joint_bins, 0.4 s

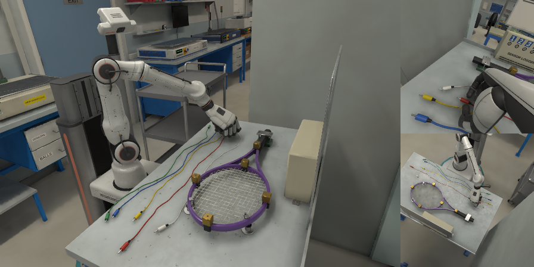R joints -53 -9 127 -41 37 72, 395 394 4, -7 31 -95, 100 1 -7, 9, tips 24 45 155, 25 89 157, 9 62 105, -14 57 94, -30 55 84. Torso joints 288. Base. Camera 870 -755 619, -43 79 -44, 89 46 -5

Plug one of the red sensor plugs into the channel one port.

128 129 129 127 126 130 16 128 128 128 128 128 128 128 128 128 128 128 128 128 128 128 128 128 128 128
